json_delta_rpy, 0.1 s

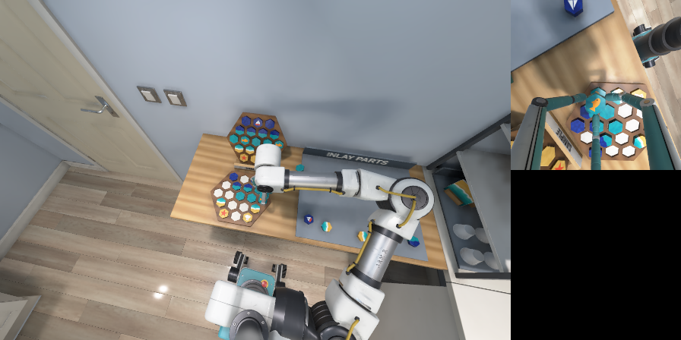R 437 56 84, -1 0 -100, -60 80 0, 43, tips 0 -28 199, 24 14 199, -24 14 199. Base. Camera 131 11 879, 46 13 -88, 26 -97 0

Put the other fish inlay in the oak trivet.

{"arm": {"position": {"x": -1.7, "y": 23.5, "z": -1.1}, "rotation": {"roll": 0.0, "pitch": 0.1, "yaw": 7.6}, "grip": 0.16}}
